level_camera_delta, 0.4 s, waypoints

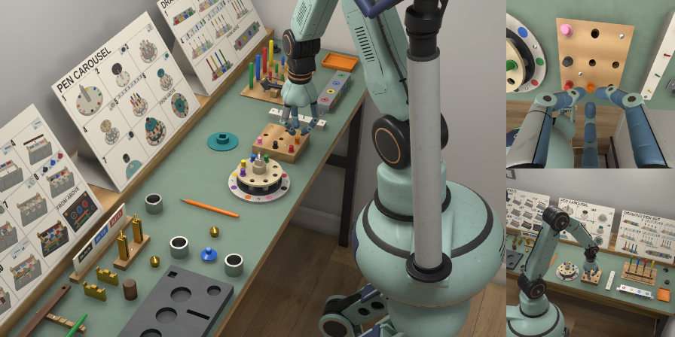R 117 1111 1606, 0 100 0, 76 0 65, 19, tips 0 -18 146, 15 9 146, -15 8 147. Base. Camera 1187, 0 61 79, 100 0 0

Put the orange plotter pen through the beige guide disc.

R500529499500500500499t500500500i500500500m501500500 B500500500
